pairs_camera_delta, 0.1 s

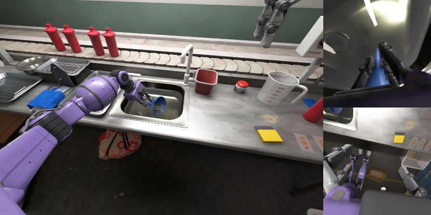R 293 -141 292, 0 69 73, 98 14 -13, 128. L -83 -23 803, 46 47 75, 30 -88 37, 19. Camera 648, 0 -69 -73

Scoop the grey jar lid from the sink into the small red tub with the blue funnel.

L: position x=+19 y=+10 z=-8 rotation rx=-3.0 ry=+3.3 rz=-3.1 grip=-19
